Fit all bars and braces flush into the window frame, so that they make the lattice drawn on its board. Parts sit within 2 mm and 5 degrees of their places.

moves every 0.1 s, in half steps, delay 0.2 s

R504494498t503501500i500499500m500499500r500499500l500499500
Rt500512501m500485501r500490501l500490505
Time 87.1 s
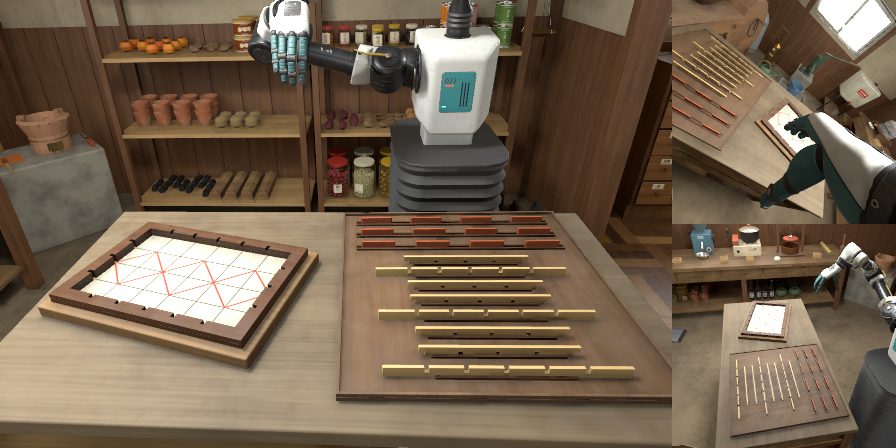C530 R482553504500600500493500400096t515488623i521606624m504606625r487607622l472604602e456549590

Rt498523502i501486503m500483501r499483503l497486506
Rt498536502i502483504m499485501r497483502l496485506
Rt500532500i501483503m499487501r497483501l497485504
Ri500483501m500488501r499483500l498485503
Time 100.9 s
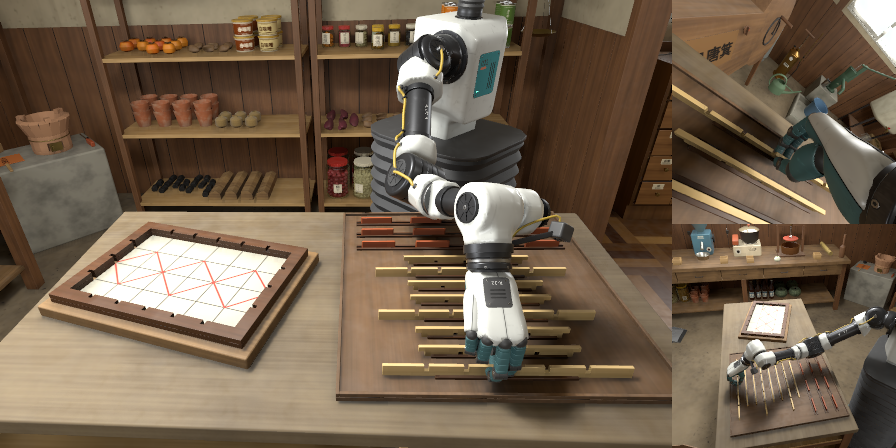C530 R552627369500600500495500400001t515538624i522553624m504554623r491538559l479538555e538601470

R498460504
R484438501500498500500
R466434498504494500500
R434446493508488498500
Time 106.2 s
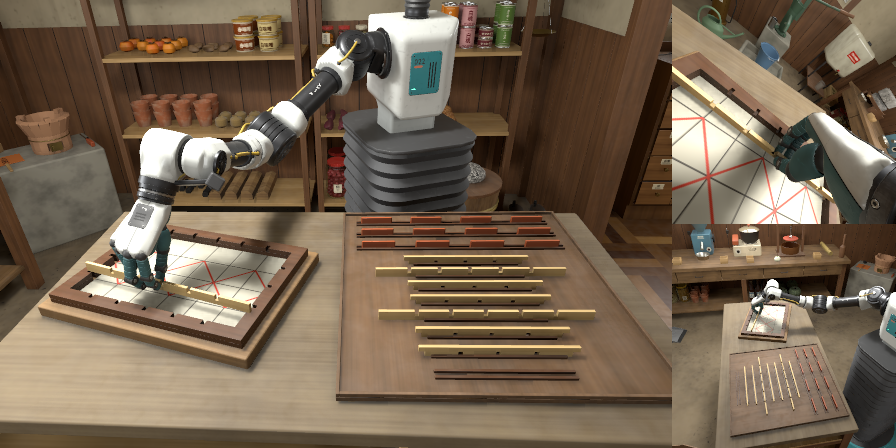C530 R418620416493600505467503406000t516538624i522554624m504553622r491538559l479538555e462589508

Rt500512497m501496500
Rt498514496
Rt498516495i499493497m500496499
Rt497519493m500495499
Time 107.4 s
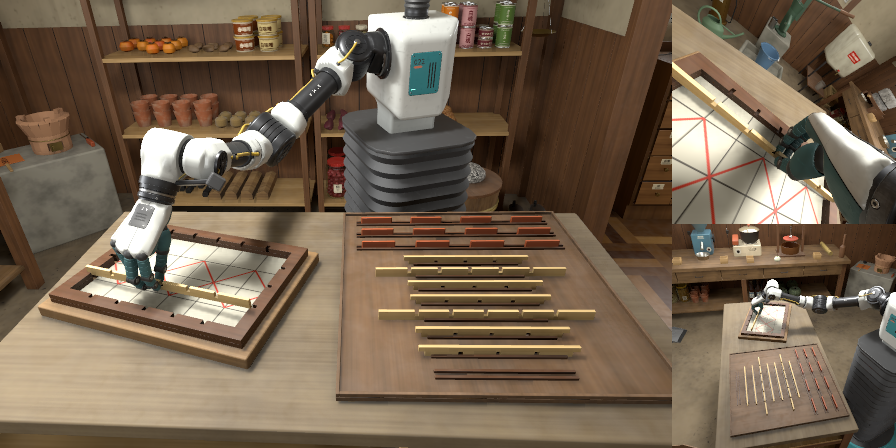C530 R419620416493600506467503406001t514539625i521555625m504554625r491538559l479538555e461589508

R502496508
R504496506
hold
R502498502
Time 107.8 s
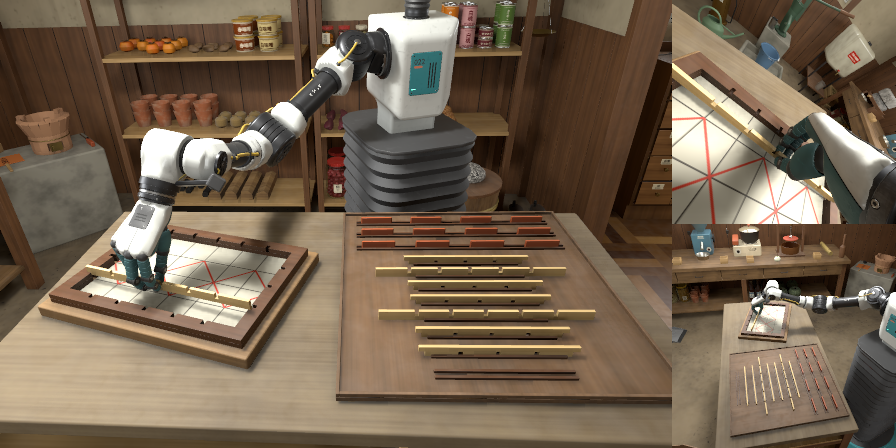C530 R419620416493600506467503406001t514539625i521555625m504554625r491538559l479538555e461590509

hold
hold
R502498504
R502500504
R502504504
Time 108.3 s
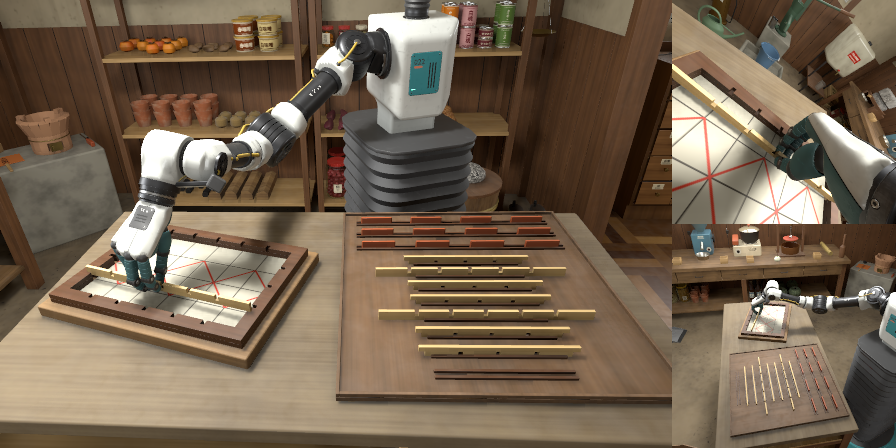C530 R419621416493600506467503406001t514539625i521555625m504554625r491538559l479538555e461590508

R502508504
R502512504
R502512504
R502510504
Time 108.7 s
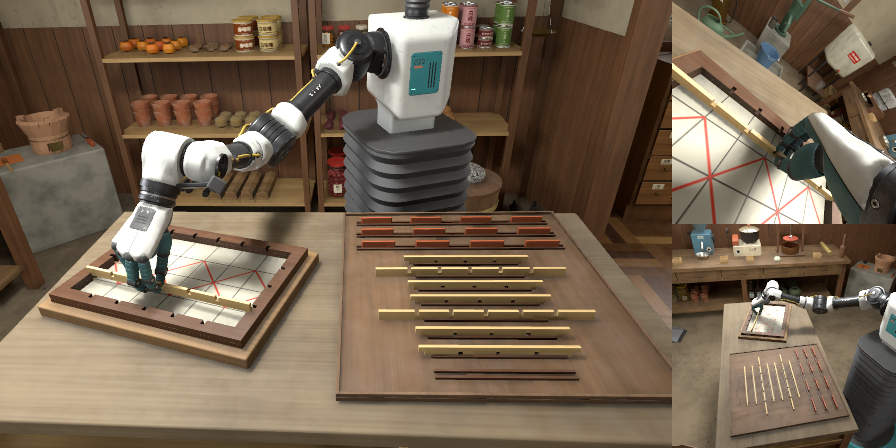C530 R419621416493600505467503406001t514539625i521555625m504554625r491538559l479538555e461590509

R500508504
hold
R502496502
hold
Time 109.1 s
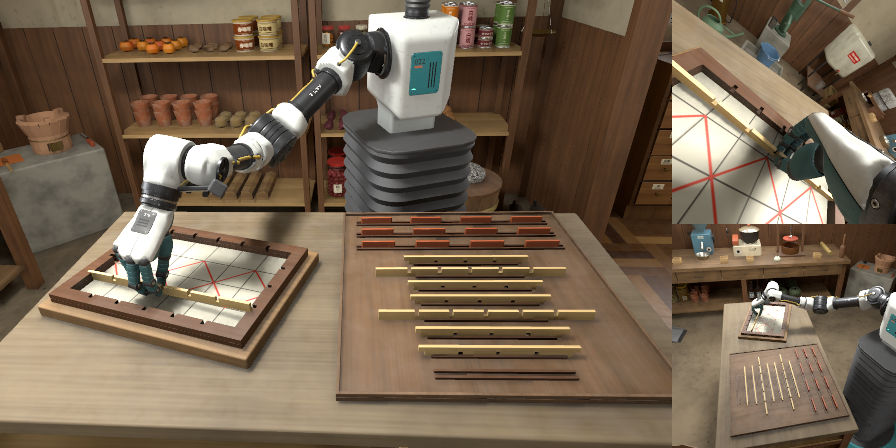C530 R419623416493600505467502406001t514539624i521555625m504554625r491538559l479538555e461590509

hold
hold
hold
hold
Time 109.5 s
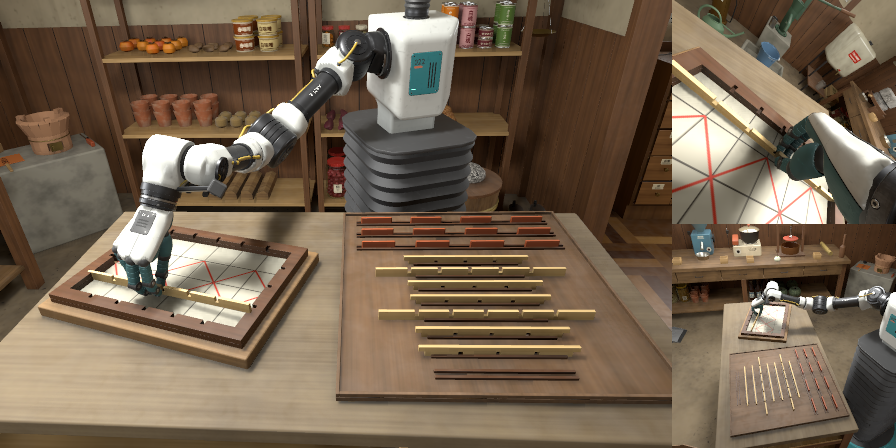C530 R419623416493600506467503406001t514539624i521555625m504555625r491538559l479538555e462590508

R500480504
R500464506
R500452504500500500500
R502456506
R502470504
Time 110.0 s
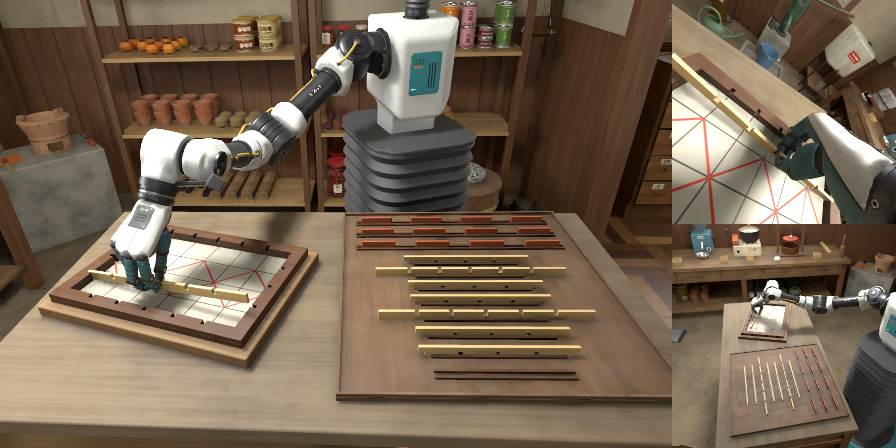C530 R419619416493600506467503406001t514539624i521555625m504555626r491538559l479538555e461589508

hold
hold
hold
hold
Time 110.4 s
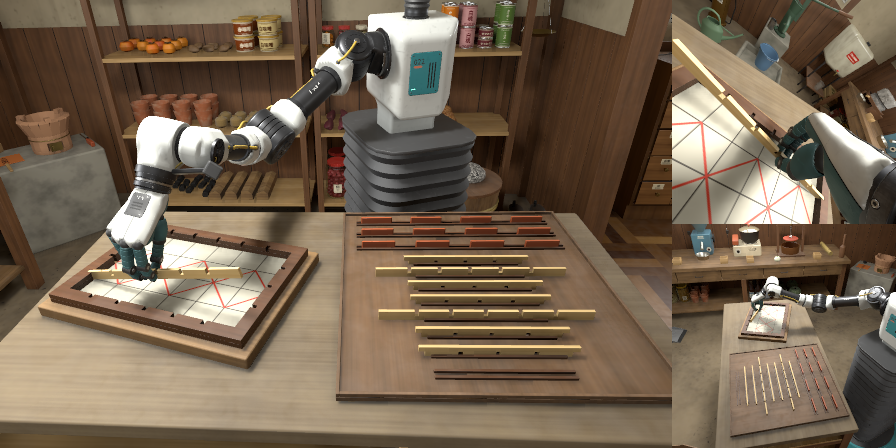C530 R418615416493600506467503406001t513539624i521555625m504555626r491538559l479538555e461587507

hold
hold
R504496504
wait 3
R504498504500500502500
R506502504502498506500
R508508504501498510500
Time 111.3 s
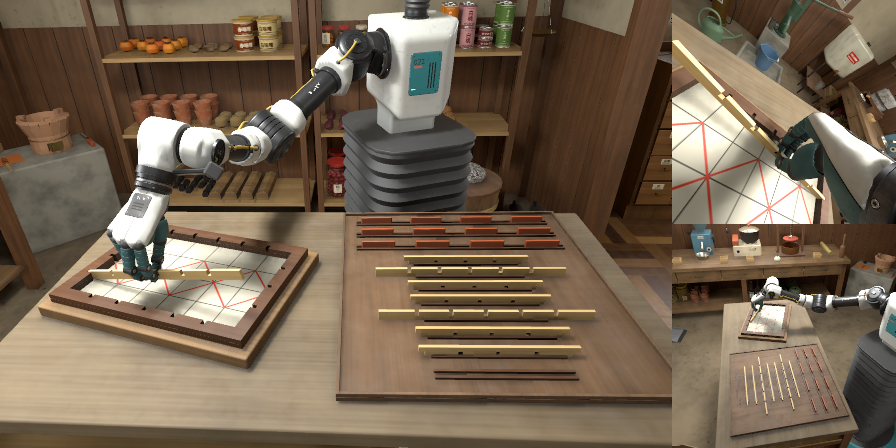C530 R419615416493600506467503406001t513539624i521555625m504555626r491538559l479538555e461587507

R510510507501498512500
R510514507501498512500
R508514508503496512500
R506514506503496512500
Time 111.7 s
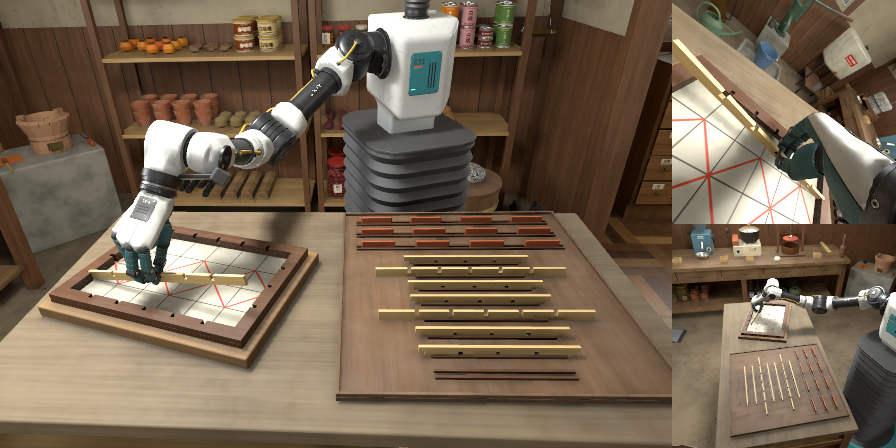C530 R419617417488599507468502405001t513539624i521555625m504555626r491538559l479538555e462590508

R506510506503498512500
R504508506501498510500
R504504504
R502500504
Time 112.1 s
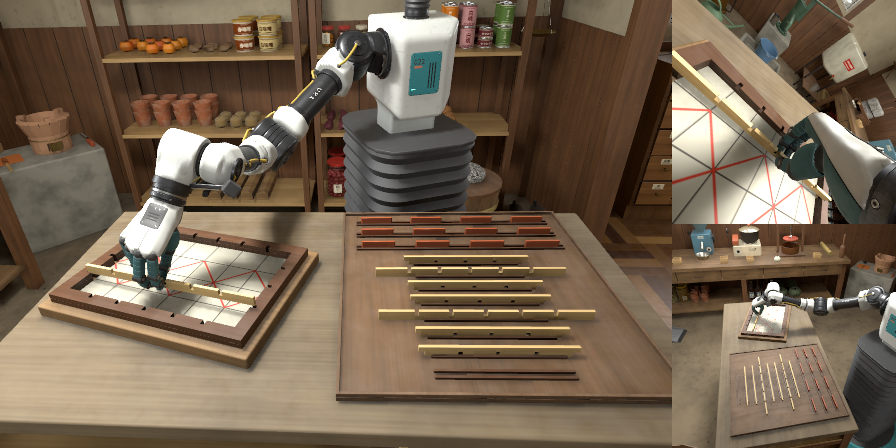C530 R420620417480598508469502405001t513539624i521555625m504555626r491538559l479538555e462593510

R502496504500500502500
R502496504
hold
hold
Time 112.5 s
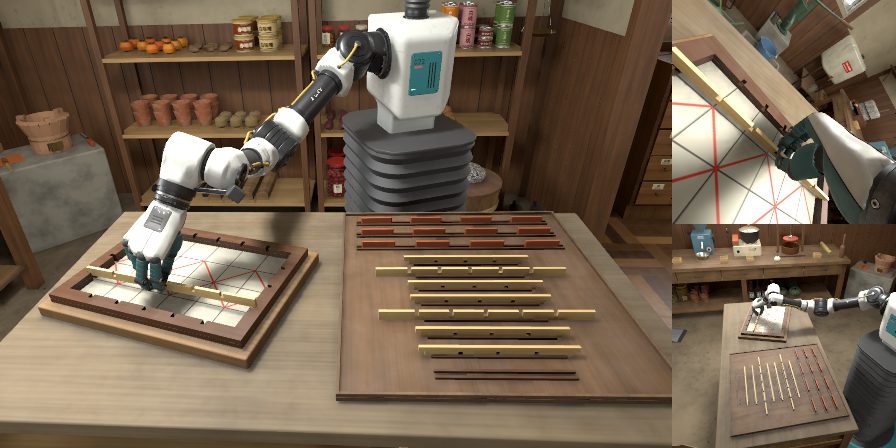C530 R420621418477597508470501405001t513539624i521555625m504555626r491538559l479538555e463594510

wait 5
R500496504498500502500
R502496506496500502500
R502498506496500504500
R502500504
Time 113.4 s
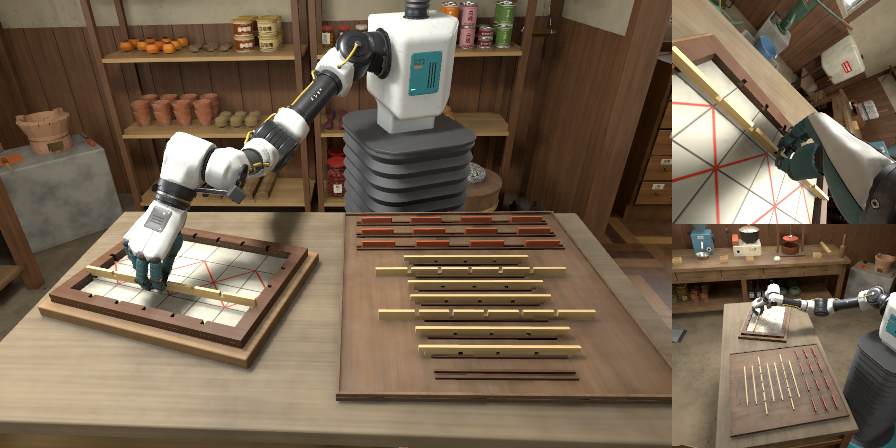C530 R420621418477597508470501405001t513539624i521555625m504555626r491538559l479538555e462595511

R502504504498500504500
R502504504
R502506504
R502504504
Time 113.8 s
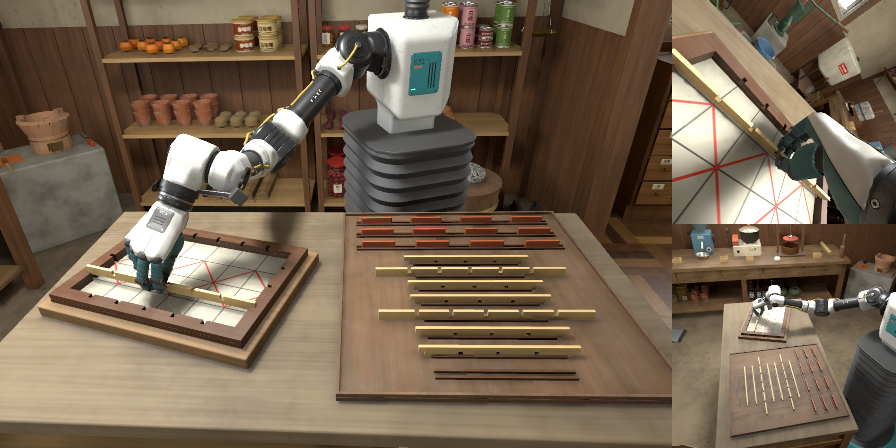C530 R420622418475597506470498405001t513539624i521555625m504555626r491538559l479538555e461596512

R502506504
R502504502
R502504502
hold
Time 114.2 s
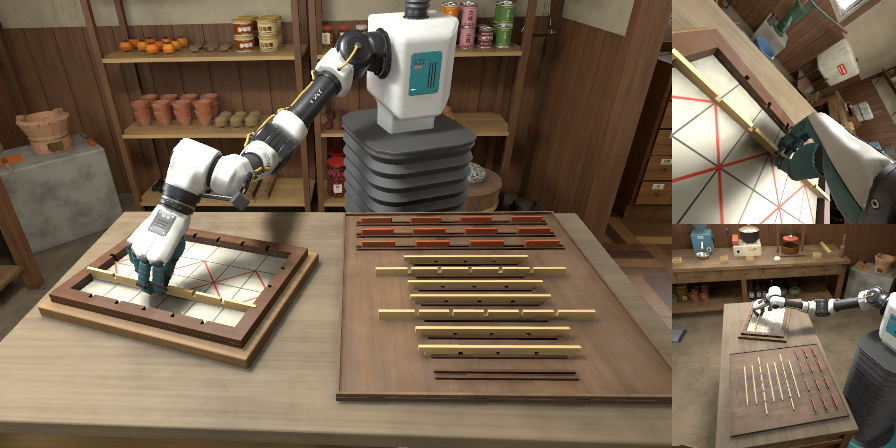C530 R420624418474596506470498405001t513539624i521556625m504555626r491538559l479538555e461597513

Rt505507497m500493497
Rt507510496m500494498
Rt508513494
Rt508518493m501495499
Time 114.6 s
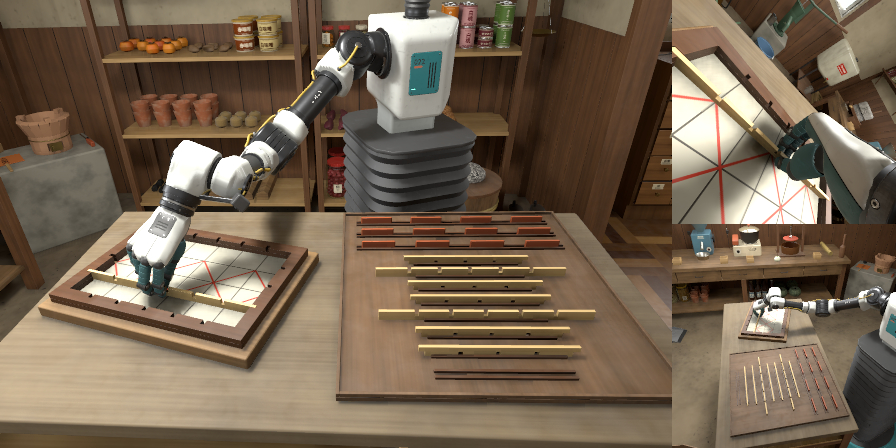C530 R420624418474596506470498405001t514539624i521555625m504555626r491538559l479538555e462597513

Rt505504497i500504500m500505500
Rt501495499i499504500
Rt499494499i499504500m499505500
Rt494490500i498504500m499505500
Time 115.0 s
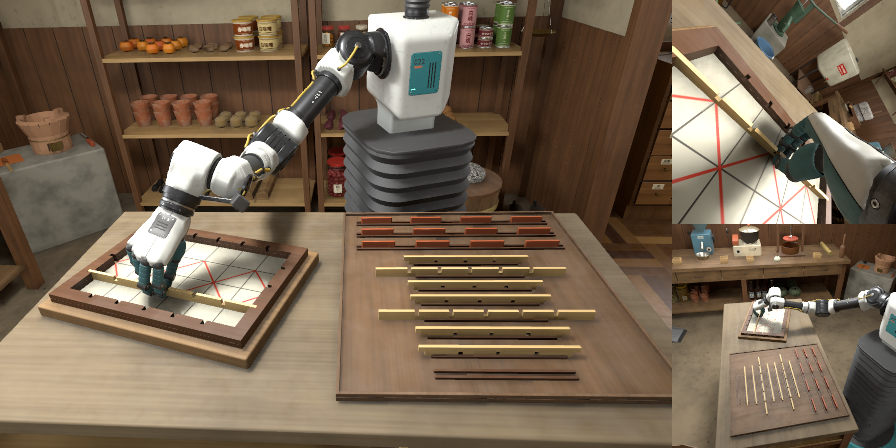C530 R420625418474596506470498405002t519539624i521556625m505556627r491538559l479538555e462597513

Rt493490501i499504500m500503500
R502498504t497496501i500504500m500501500
Rt500501501i502504500
Rt502504501i502505500m500499500
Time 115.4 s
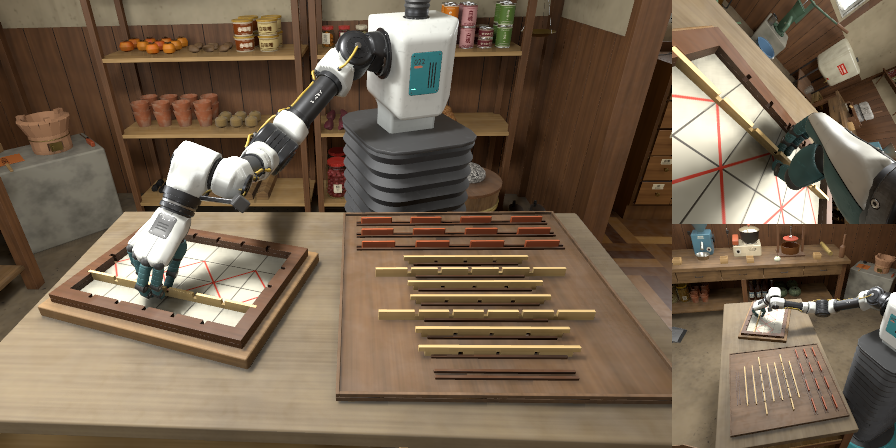C530 R420625418474596506470498405016t515530623i519559624m504562626r491538559l479538555e462597513

Rt504507501i503505501
Rt505508501i502503501
Rt506510499i500499500
Rt506508498
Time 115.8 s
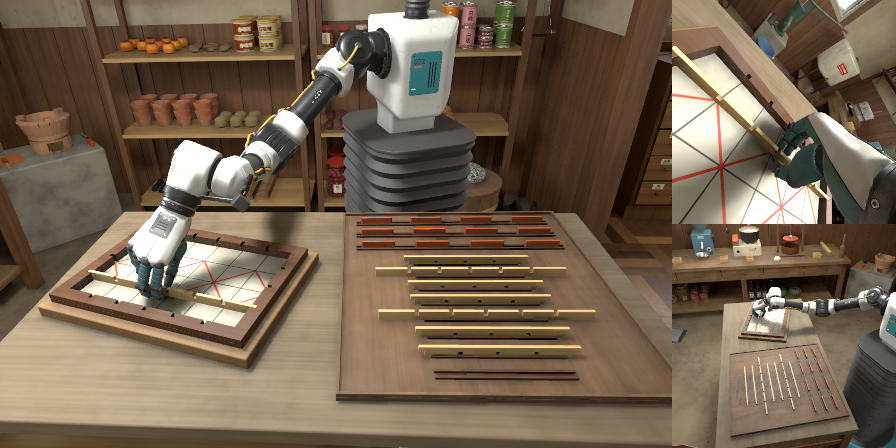C530 R420625418474596506470498405018t514530625i522564624m504561626r491538559l479538555e462597513

Rt505503498i499497500
Rt501495498
R502488502t499495498
R502470502t496492499i499499500
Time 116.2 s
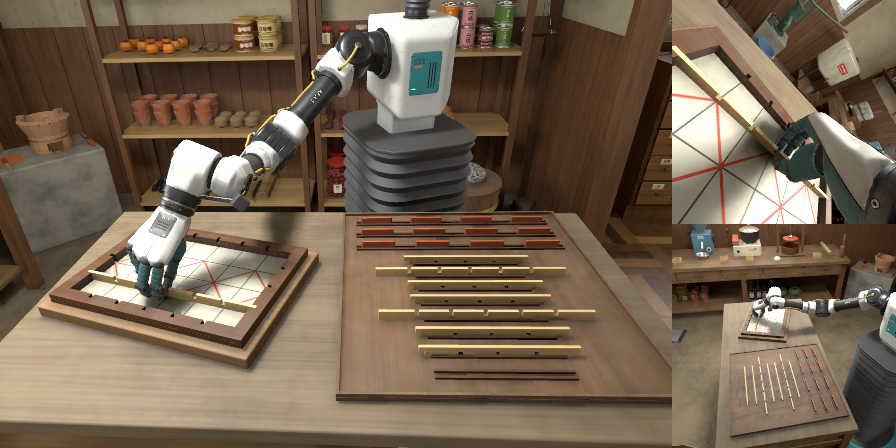C530 R420625418474596506470498405009t518538624i522563624m504561626r491538559l479538555e462597513

R518452501t497496501i499500500
R544444498500498498500t498498502
R576454494500496496500i500500501m500501500
R603472489498494494500m500501499
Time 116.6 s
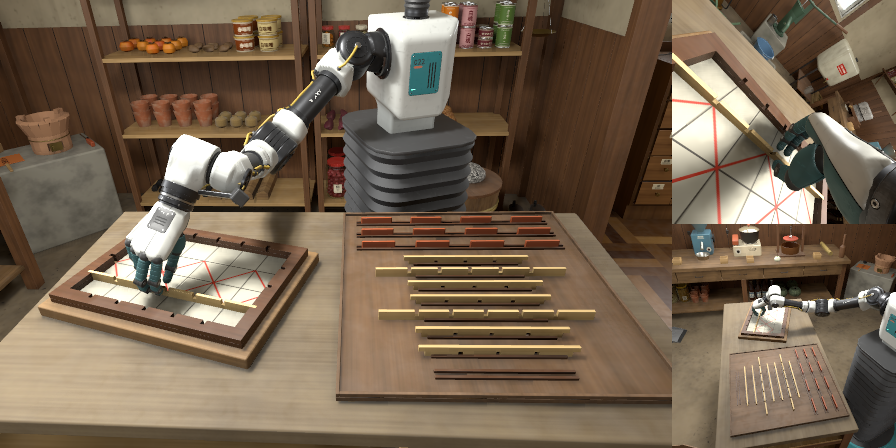C530 R421621418474596506470498405016t516531622i521562624m504561626r491538559l479538555e461596512

R617490488498494494500
R619496486500494494500t500501500
R619496486500494492500
R619496486500494492500
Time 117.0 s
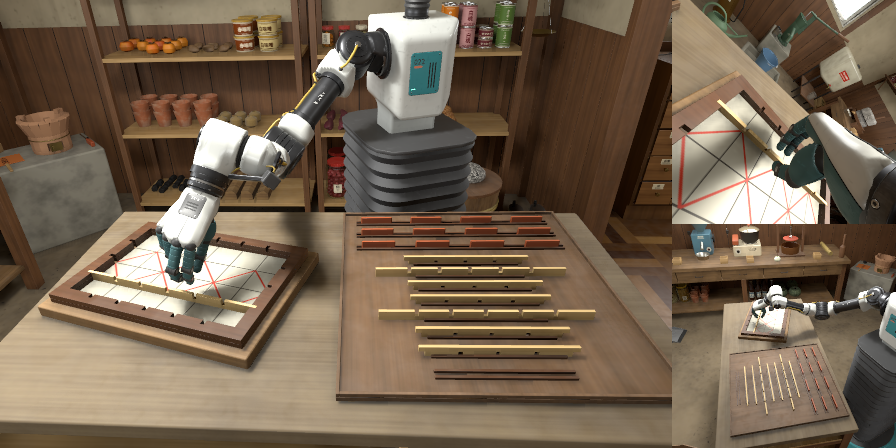C530 R441615415477597504474498404016t515531624i521562625m504562625r491538559l479538555e470601509

R619496486498494492500
R619496486498492494500
R617496486498492494500
R619498488500492494500
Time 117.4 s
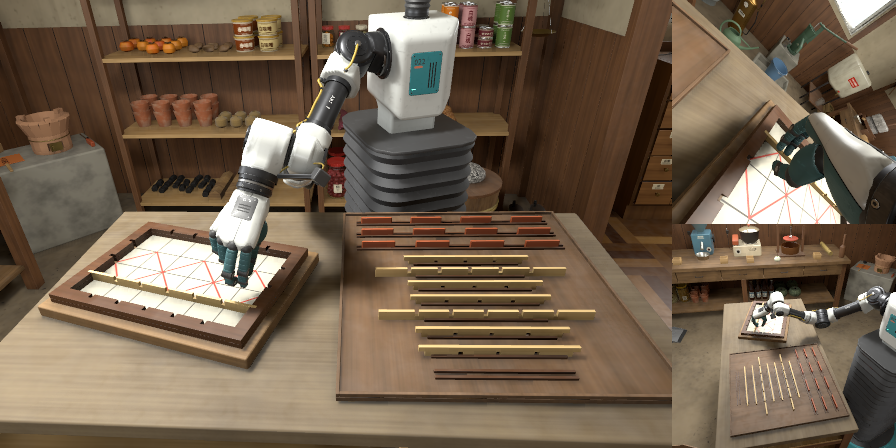C530 R461616412482598504477499403016t516532624i521562625m504562625r491538559l479538555e481604505

R617496488500494492500
R619496488500494492500
R619496486498494492500
R617498486498494494500
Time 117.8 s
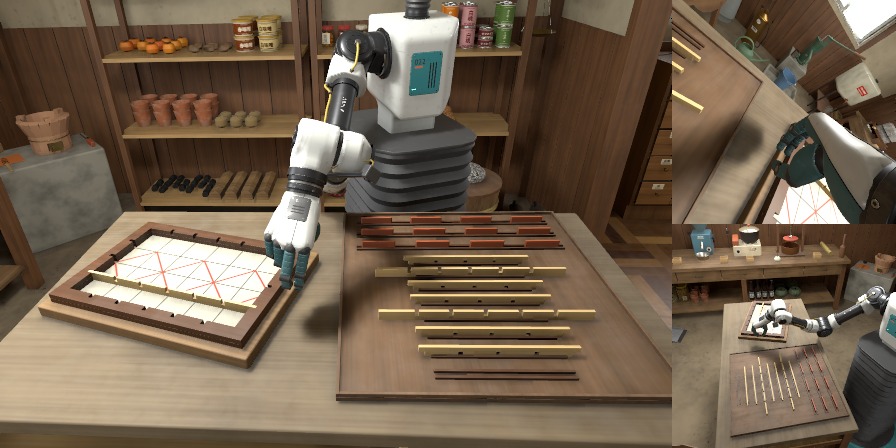C530 R484616409486599502482500402016t516532624i521562625m504562625r491538559l479538555e497607502

R619496486498492494500
R617496486500492492500
R619496486498494492500
R617498486498494492500
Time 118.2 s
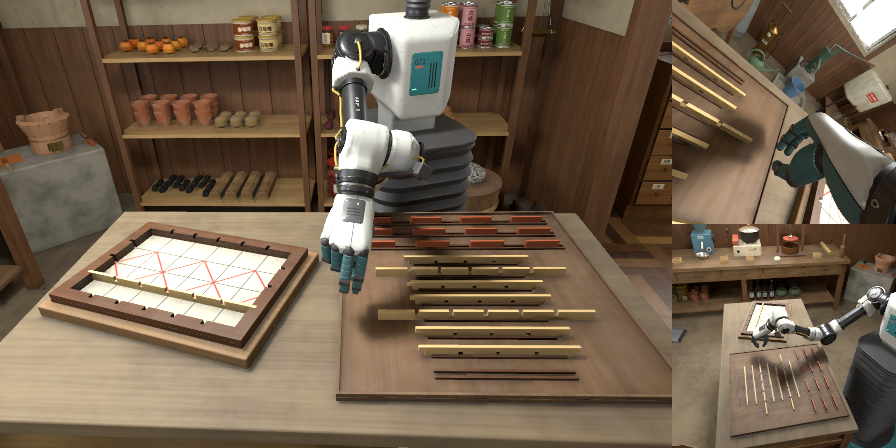C530 R506616406490599501486500401016t516532624i521562625m504562625r491538559l479538555e513606499

R619498488498494494500
R617496488498494494500
R611496488498494494500
R599496489498494494500
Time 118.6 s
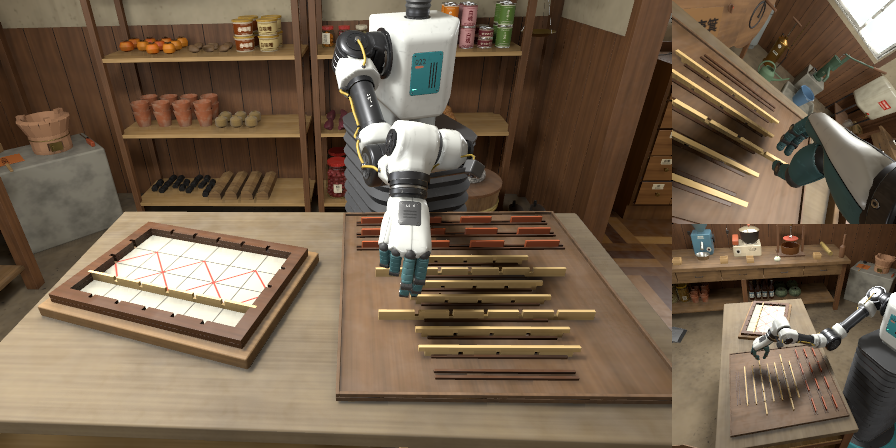C530 R529616403495600501490500400016t516532624i521562625m504562625r491538559l479538555e528602498

R579496492500494494500
R558498495
R536496496
hold
